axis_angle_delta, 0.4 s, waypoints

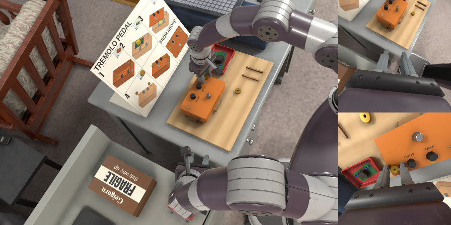R 546 -162 831, 0 0 -100, 22 97 1, 30. L 395 163 923, 23 -64 -73, -94 -33 0, 34. Base. Camera 186 362 1827, 37 -29 -88, -86 -48 -19

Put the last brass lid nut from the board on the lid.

right position: 0.0 0.1 -0.1; rotation: -0.01 0.00 1.00 54.4
left position: 0.0 0.0 0.0; rotation: 1.00 -0.10 0.00 0.1
base: 0.0 0.0 0.0
